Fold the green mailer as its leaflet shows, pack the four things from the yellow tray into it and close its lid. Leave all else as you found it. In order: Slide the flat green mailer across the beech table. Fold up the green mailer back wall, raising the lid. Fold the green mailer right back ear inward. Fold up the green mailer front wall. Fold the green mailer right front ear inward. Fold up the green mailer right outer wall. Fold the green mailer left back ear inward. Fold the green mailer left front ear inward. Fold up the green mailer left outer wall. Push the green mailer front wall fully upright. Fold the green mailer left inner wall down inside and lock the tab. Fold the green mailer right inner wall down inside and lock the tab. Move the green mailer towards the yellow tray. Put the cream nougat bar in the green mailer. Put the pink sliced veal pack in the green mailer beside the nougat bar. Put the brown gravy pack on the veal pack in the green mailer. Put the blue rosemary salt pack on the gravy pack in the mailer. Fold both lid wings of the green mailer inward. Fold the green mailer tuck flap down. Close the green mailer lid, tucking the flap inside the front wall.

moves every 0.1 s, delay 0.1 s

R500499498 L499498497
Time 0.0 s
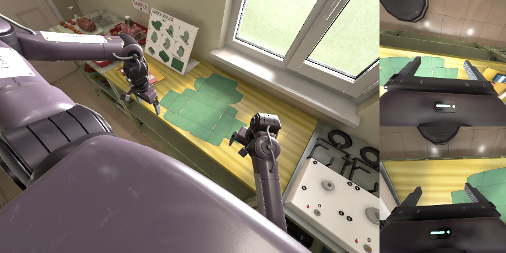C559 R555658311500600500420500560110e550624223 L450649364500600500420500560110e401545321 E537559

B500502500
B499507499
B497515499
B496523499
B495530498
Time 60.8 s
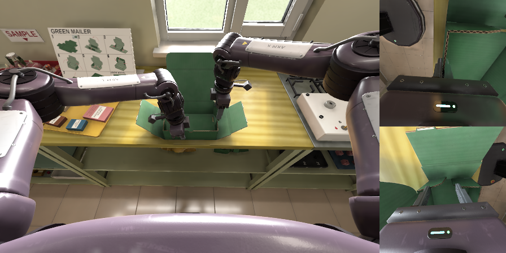C555 R530636363500600501500501400065e573542307 L491649339516599500501500600003e417558307 E500554

R497510488
R497509493
R496509496
R494509496
R493509497
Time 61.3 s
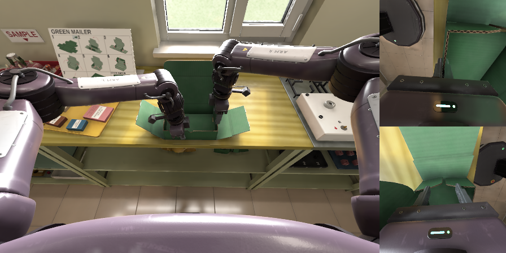C555 R528638359500600502499502400064e575543307 L491650340516599500501500600003e417558308 E500554

R493509497
hold
hold
hold
L500500500500500500500
hold
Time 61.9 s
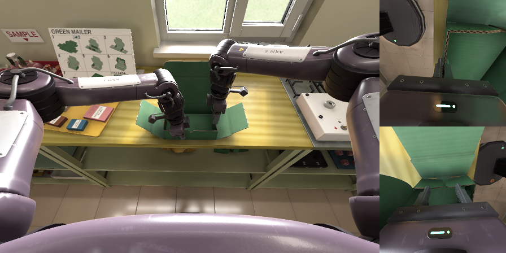C555 R526638359500600501499501400064e573543308 L491650340516599500501500600003e417558308 E500554

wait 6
L500500500500500500522
hold
hold
hold
hold
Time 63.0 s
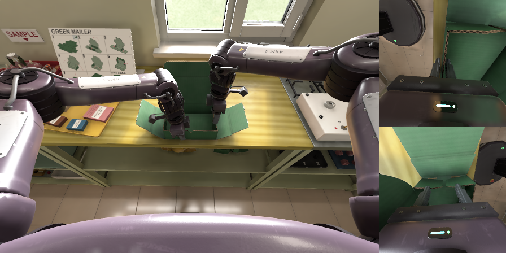C555 R526638359500600501499501400064e573543308 L491650340516599500501500600019e417558308 E500554

hold
L500499499500500500495
L500487499499499499500
L500467499499498498500
L498455500498496498500e491478498
L494454501496494497500e493470496
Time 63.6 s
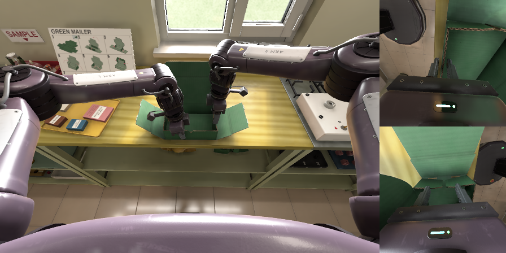C555 R526638359500600501499501400064e573543308 L491643340518598500500500600020e416555307 E500554

L487463503494491496500
L480476506492488495500
L476486508490487494500
L475489509490486493500
L475491508491486493500e484499490
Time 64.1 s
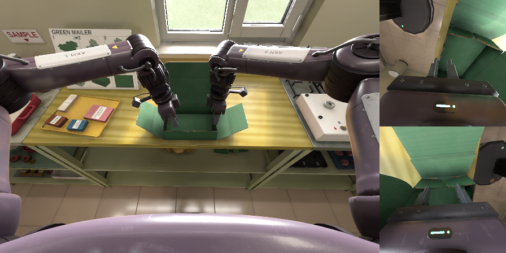C555 R526639359500600501499501400064e573543308 L483626343527596492482513597020e407548303 E500554

L476491508491487493500e485493490
L476490509491487494500
L476489509491486494500
L476490509491486493500
L475492508491486493500e490498492
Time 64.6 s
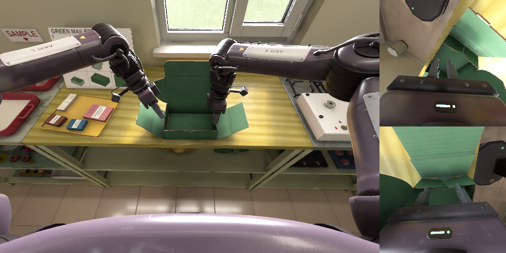C555 R526638359500600501499501400064e574543308 L470620347542590484460533586020e398546297 E500554

L475494507491486494500e492495493
L474495507491486494500
L473498506491487494500
L472500505491487494500
L472499504491486494500e493503494
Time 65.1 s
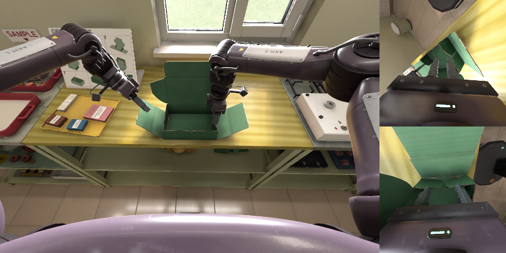C555 R526638359500600501499501400064e574543308 L455617352557580483445553565020e392547292 E500554

L472500504491486493500e493500494
L472500505492486493500
L472500505491486494500
L474501505491487494500
L476504505491487494500
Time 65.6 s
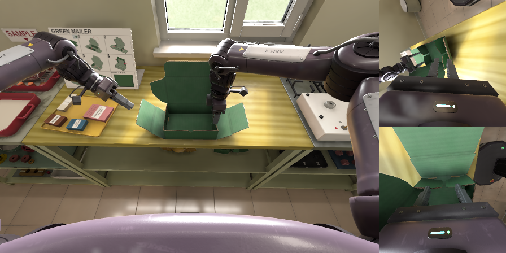C555 R526638359500600501499501400064e574543308 L439617355571570487439569539020e388548288 E500554

L484512505491486494500
L494523505491486494500
L502532505491486493500
L507537506491486494500e502528499
L507529504494490496500
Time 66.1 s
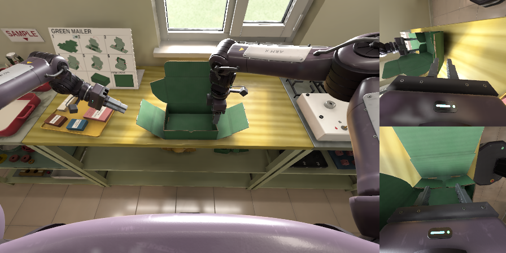C555 R526638359500600501499501400064e574543308 L432626358581559495442581510020e387558288 E500554

L505512501498495498500
hold
hold
hold
hold
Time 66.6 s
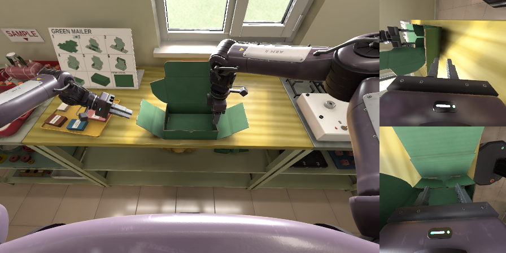C555 R526638359500600501499501400064e574543308 L434634359583555500445583500020e387564286 E500554

hold
L501498498
hold
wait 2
L512506500
L522513500500501499500
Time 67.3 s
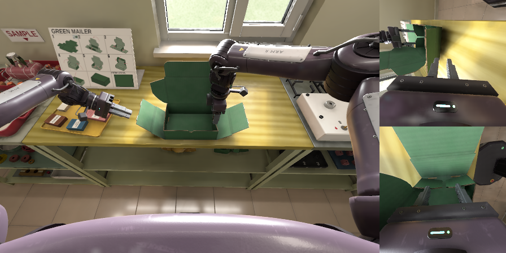C555 R526638359500600501499501400064e574543308 L433634359583555500445583500020e386564286 E500554

L526517500
L524515500500500500509
L518503499500500507500
L512491499500500514517
L511485500500500517500
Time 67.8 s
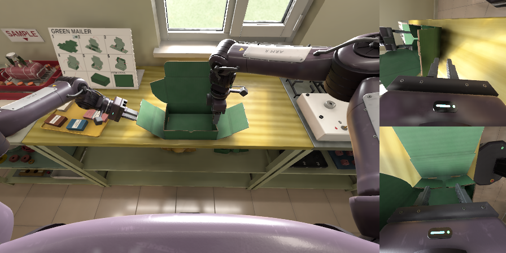C555 R526638359500600501499501400064e574543307 L445640359582558499442582501020e388568287 E500554

L512486499500500518525
L512487499500500518500
L513488499500500517508
L514489499500500517500
L514490499500500518508
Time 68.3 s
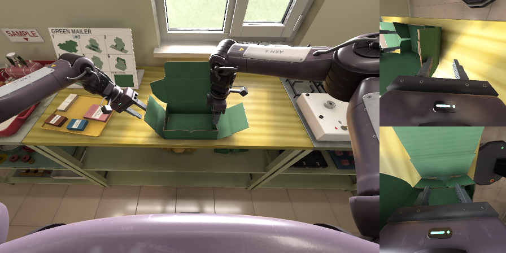C555 R526638359500600501499501400064e574543308 L451633359559581500419559501053e388561289 E500554

L515491500500500518500e520483520
L516491500500500517509e522479521
L516492499500500517500e526477520
L517492499500500517500e532477521
L518491499500500513500e531479518
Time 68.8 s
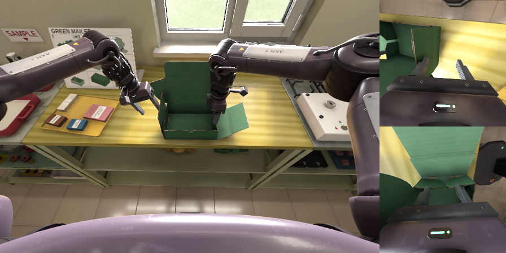C555 R526637359500600501499501400064e574543308 L458628359529596500404529501070e398550298 E500554

L520491500500500509500e529479514
L521498499500500507500e528484512
L523506499500500506503e530490512
L522513499500500506500
L520516500500501506500
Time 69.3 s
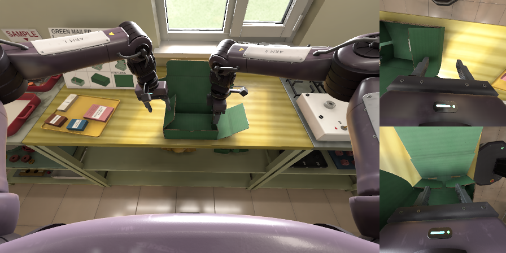C555 R526638359500600501499501400064e574543308 L468627359510600501400510500070e413541305 E500554

R501509498 L515520499499501506500
L511522499500500505500
L507523499500500503500
L503522499500500501493
L501521499
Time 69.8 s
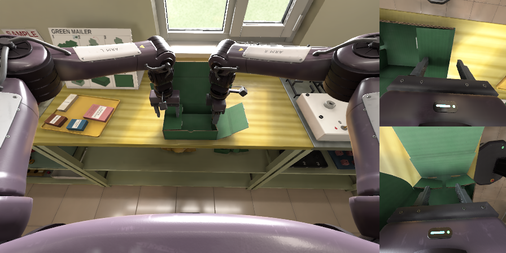C555 R526638359500600501499501400064e574543308 L475637359500600500400500501073e425545309 E500554

L501521499500500500477
L499523500
L497525500500500500469
L496521505504500500500e500509501
L497514510508500500460e497504500
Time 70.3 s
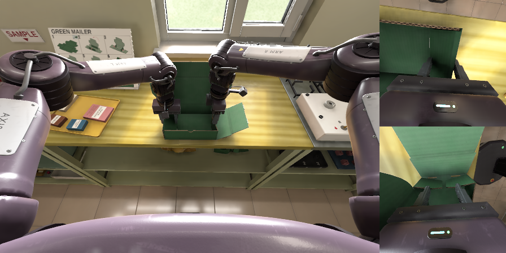C555 R526638359500600501500501400064e573543308 L474649359500600501400500501045e426552310 E500554

L498506511513500500460e489500498
L500502511517500500469
L500501511519499501500
L501498511519499501500
L499496509520499500500
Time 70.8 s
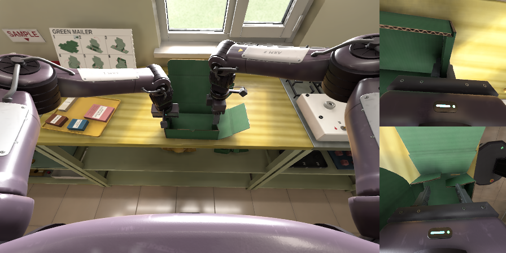C555 R526639360500600500500500400064e574544308 L473652364500597524400500502010e420552309 E500554

L497494505522498500500
L496492503521497500500e481509493
L497492503520497500500
L497494503514498500500
hold
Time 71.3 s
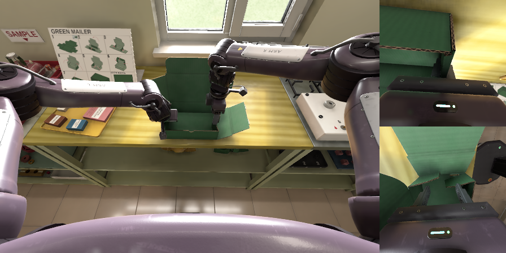C555 R526638359500600498499498400065e573543308 L472649366501585552400500502009e410553305 E500554

hold
R505489494501502501500
R508471487500504503500e521482491 L498498503
R511467482498508506500e525479488 L500504499
R514475479494512507500e526487487 L500509498
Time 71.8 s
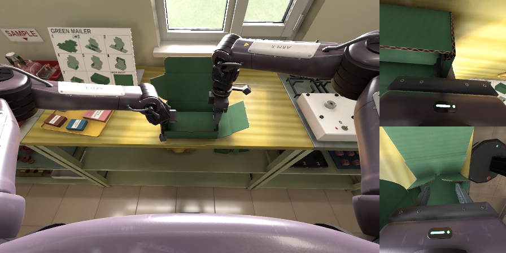C555 R527632355498600497496497400065e577540305 L471649366500583556400500501009e409553303 E500554

R515485484492514508500e521496490 L500514498
R513491492491514509460e516497492 L500518498e502516500
R512495496491513509460 L500519497
R512496498492513508460 L500520495
R512497498492514508500 L500522495
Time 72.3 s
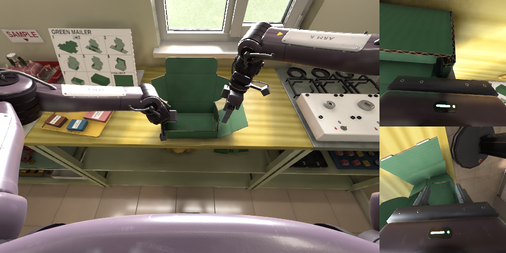C555 R534624349480597486474481405065e590536300 L471651367500584555400500501009e409556304 E500554

R511498500491514508461 L500525495503500501510
R511499502491513508500 L500525495503500501508
R512499502492513508500
R513498502492514508500
R514497502491514508500
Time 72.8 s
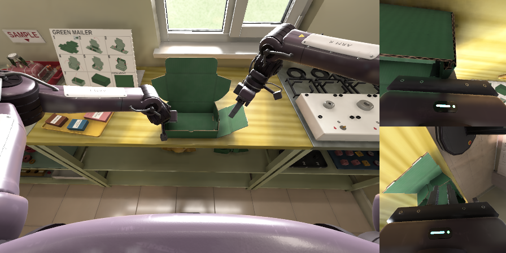C555 R541623350461590479455462419020e597542297 L471652368500583555400500500019e409557305 E500554

R516498503492513509500
R518499503492513509500
R522500504491514508500e507505495
R525500506491514508500e505499496
R527499506492513508500e503501497 L500517496
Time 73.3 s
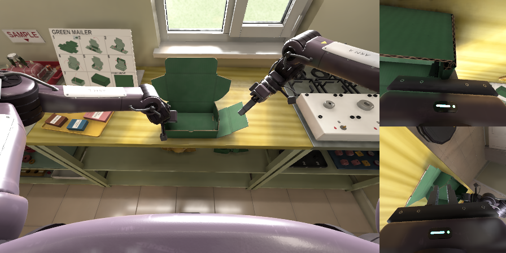C555 R551622351442578478444442441020e602546293 L471652368501584554400500500017e409557305 E500554

R527499506492513508500 L500512496505500501483
R527500506492514508500 L500508496
R526500506492514508500 L500504496
R524503504492514508500 L500504496
R519507504492513508500
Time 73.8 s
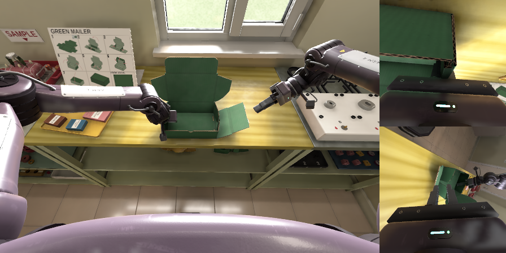C555 R566622354425565485442426466020e604548291 L471651366500584554400500500009e408556303 E500554

R510518503492513508500
R500529504492514508500
R494538504492514508500
R492538504492513507500
R494524502495508505500
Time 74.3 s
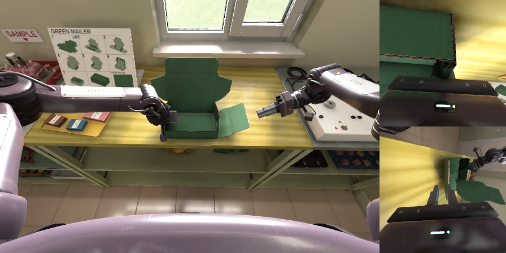C555 R571634357414550496450414493020e602562292 L471651366500583555400500500009e408556304 E500554

hold
hold
hold
hold
hold
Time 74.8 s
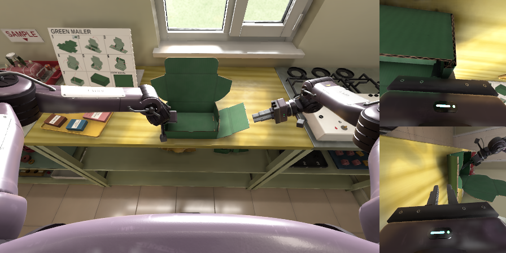C555 R570640358411546500454411500020e600568293 L471651366500583555400500500009e408556304 E500554

R497499499
R496498500
hold
hold
R497500498
R489506499
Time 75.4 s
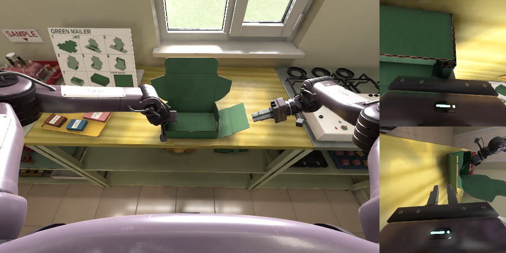C555 R569640358411546500454411500020e600568293 L471651366500583555400500500009e408556304 E500554

R480512500
R476515501500501499500
R477513501500501498507
R483501499500500493500
R489487498500500487514e519494486
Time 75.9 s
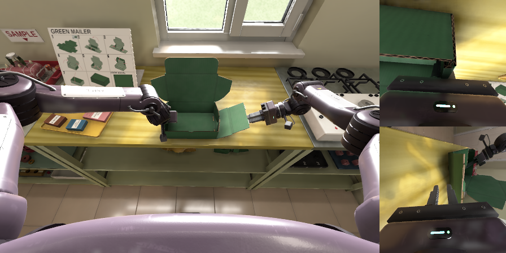C555 R560646359412547501453412500020e598574293 L471651366500584555400500500009e408556304 E500554

R492481498500500484500e522488484
R491481498500500484518
R489482499500500484500
R488484500500500483507
R486485500500500483500
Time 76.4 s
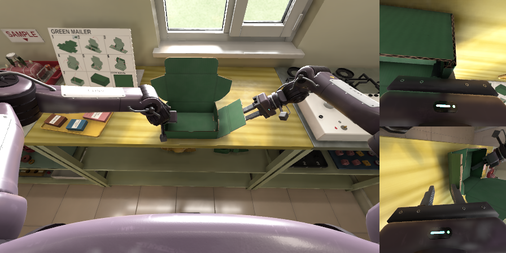C555 R555638359428570501430428501042e608569286 L471651366500583555400500500009e408556304 E500554

R485485499500500484507
R485486498500500484500e492482512
R484488499500500484507e488479516
R483489499500500484500e484479518
R482491499500500484507e480478519
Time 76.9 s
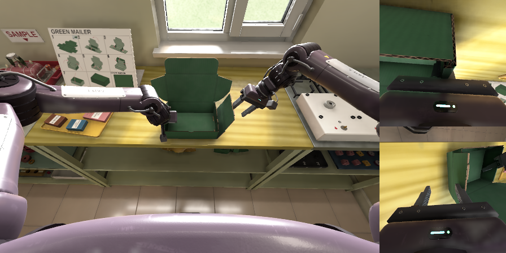C555 R548631359453588501412453501063e606561289 L471651366500583555400500500009e408557304 E500554

R482492499500500483500e476477522
R482492499500500484500e472478521
R481490499500500488500e471478518
R480490499500500492500e473481515
R478497499500500493500e472486514
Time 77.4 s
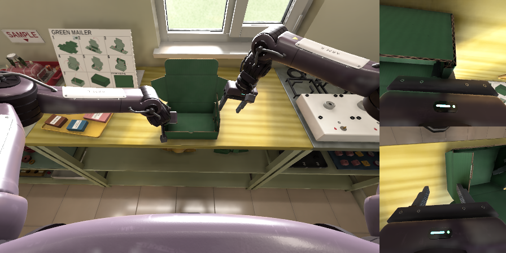C555 R539627359481598501402481501070e594549299 L471652366500583555400500500009e408557304 E500554

R477505499500500494503e470490514
R479513499500499494500e469493513 L500506498
R481517499500499494500e468494512
R485520499500500494500
R489521499500500494500
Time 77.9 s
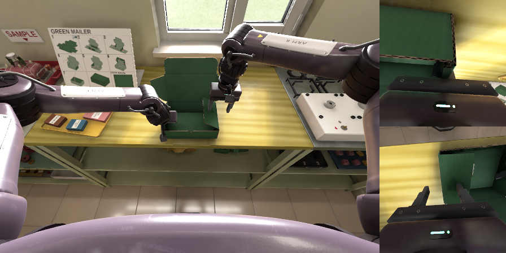C555 R528630360494600501400494501072e579542305 L471651366500584555400500500009e408557304 E500554

R494522498
R497521499500499499494
R500521499
R500521498500500500478
R501524498
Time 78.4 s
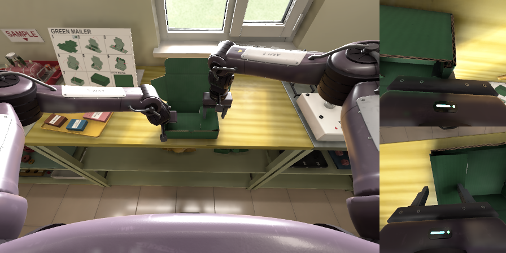C555 R525641360500600501400500501073e573547308 L471651366500584555400500500009e409557304 E500554

R503525499500500500470
R504521504503500500500
R503514509508500500460
R503506510513500500460
R503501510517500499460e515497496
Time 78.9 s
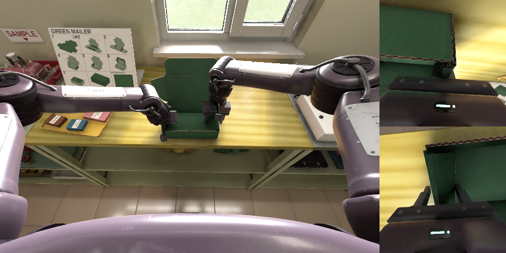C555 R526652362499600506400499501056e574553308 L471651366500584555400500500009e409557304 E500554

R504497510519500499460e515494495
R506495510519501500500
R503495507519501500500
R502493505520501500500
R502492504520501501500
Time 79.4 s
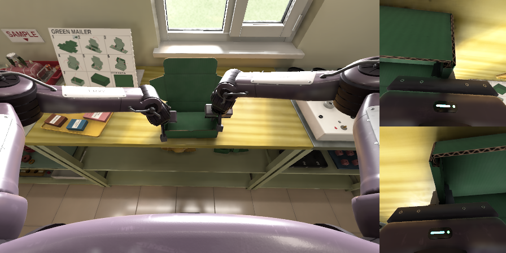C555 R528651366500593536400500500010e583551305 L470651367499582557400499499009e408557304 E500554

R502492504519502501500
R501493503514501501500
hold
hold
hold
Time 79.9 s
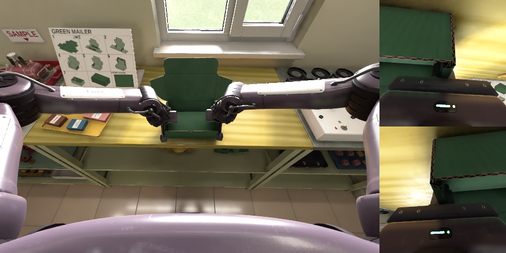C555 R529649366501584554400501501009e588552303 L471650367501582558400501500009e408556304 E500554

R501502503
R501507503
R501509502e502512498
R501512501e502515498
R501515501e501516498
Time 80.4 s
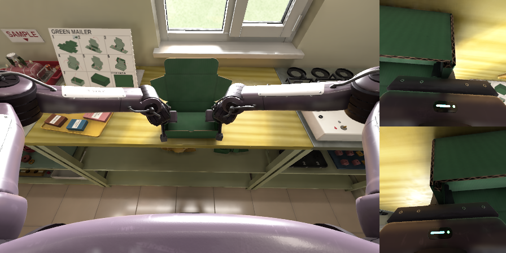C555 R529650367500584555400500501009e589554303 L471651367500583556400500500009e409557304 E500554

R502518501e501517498
R502520500e500515499
R502522500505501499510e499514501 L501505499505502501510
R502521499505501499508 L502506500506502501508
R502521499 L502507500
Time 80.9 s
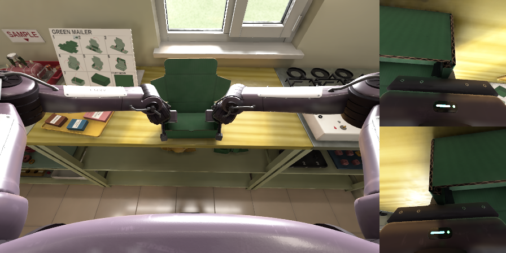C555 R529651368500584555400500501010e590557303 L471652367499584554400500499009e409557306 E500554

L501512499505502500500
L500517498e501505500
L500520498
L499523498
hold
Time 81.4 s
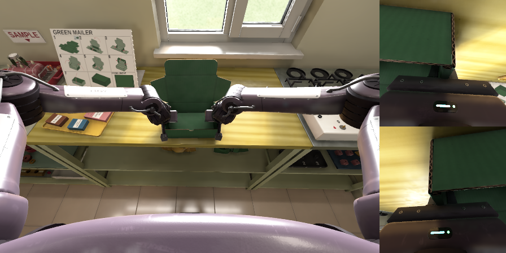C554 R529652369500584555400499501017e589558304 L471652369501583555400501500017e410557307 E500554

R502519499
R502516499
R502511499504500499483
R502507499
R501503499
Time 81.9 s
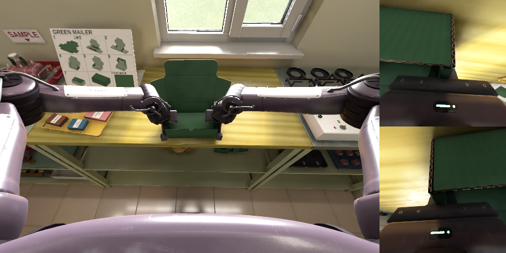C555 R529651369500584555400499501017e589557304 L471652368501584554400501500017e409557306 E500554

L499517499
L499512499505501501483
L499508499
L499505499
R502505498 L499504499
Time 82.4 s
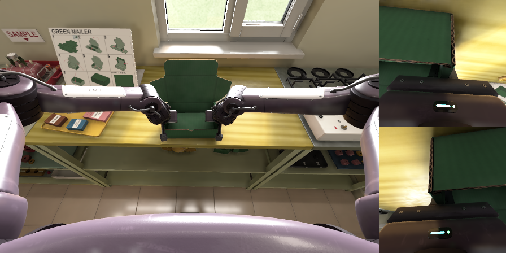C555 R529650368500582557400499501009e590557302 L471651367500584555400501500013e409557305 E500554

hold
hold
hold
hold
R500500498501500500526 L501503500502501501500
R498496499500500500500 L501501500501500501500
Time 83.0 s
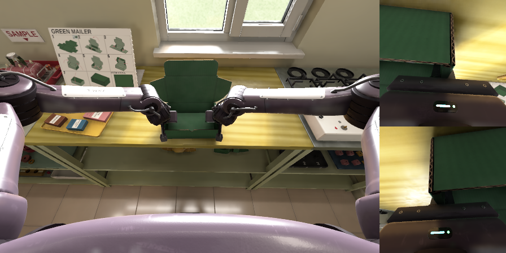C555 R529651367500582557400499501009e591557301 L471651366500584555400500500009e409557304 E500554

R497495500 L500501500500499500500
R497493498
R499479493e504490499
R501463489e507481495
R504456485499499500500e512479492
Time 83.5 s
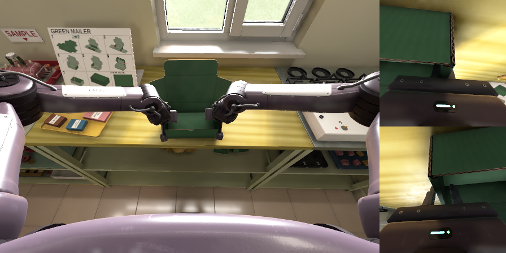C555 R528643365500582557400499500035e592555300 L471651366499584555400500499009e409556303 E500554

R509458481498497500500e518480487 L501498499501500500500
R518465477496495499500e524482481 L502486499502501500500
R526472474495494499500e529486475 L503474499503501500500e498487499
R530477471494492499500 L502479499
R532480469494491498500 L501492498501500500500
